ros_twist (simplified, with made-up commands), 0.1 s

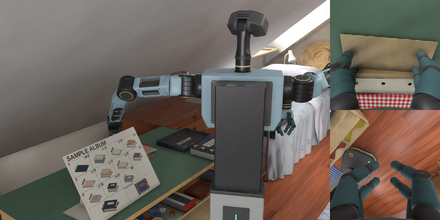R 469 -212 142, 0 0 -100, 42 -91 0, 20, tips 19 -18 131, 19 18 131, -19 18 131, -19 -18 131. L 206 662 19, -7 3 -100, 43 90 0, 112, tips 19 66 131, 19 -66 131, -19 -66 131, -19 66 131. Base. Camera -1488 -54 850, 93 24 -29, 24 -97 -3

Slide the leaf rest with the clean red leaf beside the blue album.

right_twist: {linear: {x: 0.000, y: 0.000, z: 0.000}, angular: {x: 0.00, y: 0.00, z: 0.00}}
right_gripper: {position: 0.020}
right_thumb: {thumb_x: 0.000, thumb_y: 0.000, thumb_z: 0.000}
right_index: {index_x: 0.000, index_y: 0.000, index_z: 0.000}
right_middle: {middle_x: 0.000, middle_y: 0.000, middle_z: 0.000}
right_ring: {ring_x: 0.000, ring_y: 0.000, ring_z: 0.000}
left_twist: {linear: {x: 0.000, y: 0.000, z: 0.000}, angular: {x: 0.00, y: 0.00, z: 0.00}}
left_gripper: {position: 0.112}
left_thumb: {thumb_x: 0.000, thumb_y: 0.000, thumb_z: 0.000}
left_index: {index_x: 0.000, index_y: 0.000, index_z: 0.000}
left_middle: {middle_x: 0.000, middle_y: 0.000, middle_z: 0.000}
left_ring: {ring_x: 0.000, ring_y: 0.000, ring_z: 0.000}
cmd_vel: {linear: {x: 0.014, y: -0.012}, angular: {z: 0.00}}
